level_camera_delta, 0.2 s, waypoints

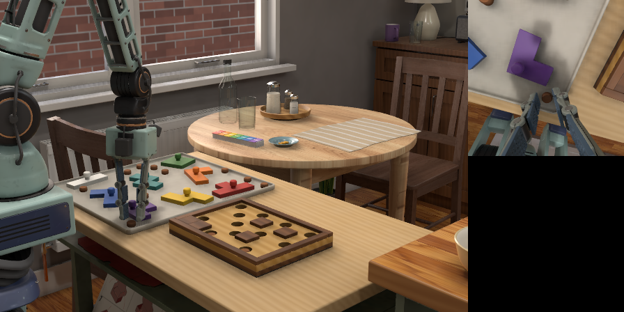R -229 539 1403, -3 99 -10, 96 0 -26, 26. Base. Camera 578, 0 29 96, 100 1 0

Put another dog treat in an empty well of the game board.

R500507500500500500500 B500500500
